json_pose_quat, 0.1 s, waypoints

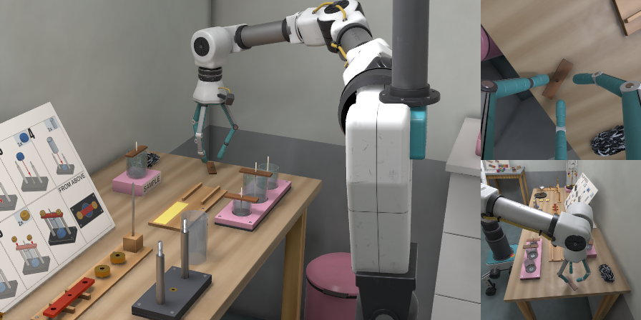R 495 -674 40, -1 0 -100, 93 37 0, 40, tips 0 -26 200, 23 13 200, -23 13 200. Base. Camera -4 1144 755, 21 -91 -36, -97 -23 3
{"arm": {"position": [0.495, -0.674, 0.040], "rotation": [0.004, -0.561, -0.828, 0.000], "gripper": 0.040, "thumb": [0.000, -0.026, 0.200], "index": [0.023, 0.013, 0.200], "middle": [-0.023, 0.013, 0.200]}, "base": [0.000, 0.000, 0.000]}

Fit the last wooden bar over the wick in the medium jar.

{"arm": {"position": [0.498, -0.677, 0.036], "rotation": [-0.002, -0.562, -0.827, -0.001], "gripper": 0.041, "index": [0.024, 0.014, 0.199], "middle": [-0.023, 0.013, 0.199]}}
